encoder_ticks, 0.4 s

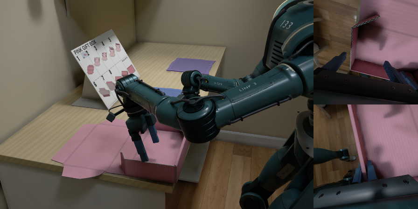R joints 23 9 -38 99 -137 95 -42, 389 12 829, -5 43 -90, 100 0 -5, 11. L joints 66 30 -74 74 79 -105 44, 478 198 884, -31 7 -95, 1 -100 -8, 110. Torso joints 429. Base. Camera 221 987 1441, 25 -86 -44, -96 -27 -2
2306,2150,1613,3180,486,3130,1570,11,2803,2389,1210,2891,2942,858,2544,110,429,0,0,2048

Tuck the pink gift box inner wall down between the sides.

2323,2144,1618,3147,499,3129,1557,8,2798,2407,1226,2959,2955,850,2589,104,429,0,0,2048
